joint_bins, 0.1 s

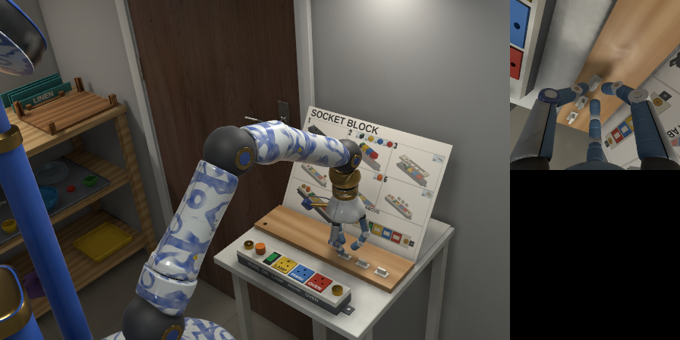R joints -15 37 -8 85 6 59 -10, 579 83 55, 0 0 -100, 96 26 0, 23, tips 0 -20 147, 17 10 146, -17 10 147. Torso joints 495. Base. Camera -102 -731 934, 41 75 -52, 84 -53 -10

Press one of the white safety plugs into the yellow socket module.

128 129 128 129 128 126 128 42 128 128 128 128 128 128 128 128 128 128 128 128 128
